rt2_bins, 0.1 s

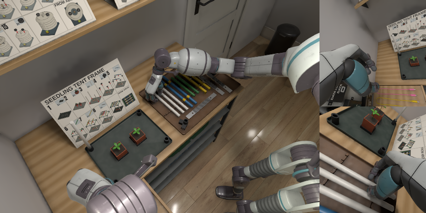R 601 -440 31, -17 -16 -97, 69 69 -23, 19, tips 21 39 153, 34 78 155, 9 78 154. L 697 199 435, 0 0 -100, -94 34 0, 36, tips 21 -30 153, 34 -86 155, 9 -86 154. Base. Camera 532 303 1003, 4 -57 -82, -100 -6 -1

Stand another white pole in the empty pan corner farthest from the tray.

0 128 128 128 128 128 128 212 128 128 128 128 128 128 128 128 128 128 128 128 128 128 128 179 128 128 128 128 128 128 128 128 128 128 128 128
